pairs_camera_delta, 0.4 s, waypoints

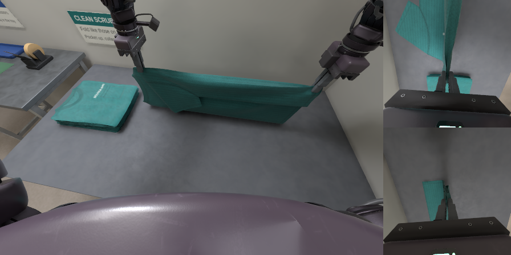R 416 -134 459, 0 54 84, -18 83 -53, 4. L -193 -227 520, 0 55 84, -18 82 -54, 6. Base. Head 0 57. Camera 567, 0 -54 -84

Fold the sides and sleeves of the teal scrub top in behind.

R: position x=-5 y=+24 z=-14 rotation rx=+0.0 ry=+0.1 rz=+0.0 grip=-4 | L: position x=-5 y=+24 z=-16 rotation rx=+0.8 ry=-0.1 rz=+0.1 grip=+1 | base forward=+0 left=+0 turn_left=+0.0
